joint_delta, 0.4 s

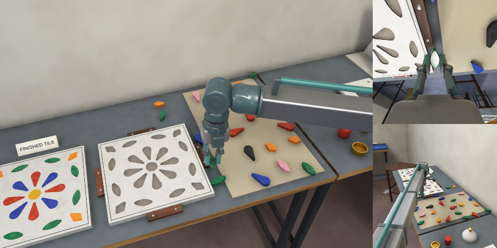R joints -52 93 204 259 4 -91 71, 614 737 62, -4 6 -100, -33 -94 -5, 20. Torso joints 557. Base. Camera 117 1047 780, 65 -30 -70, -46 -89 -4

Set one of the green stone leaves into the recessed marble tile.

R493493535534499483550490
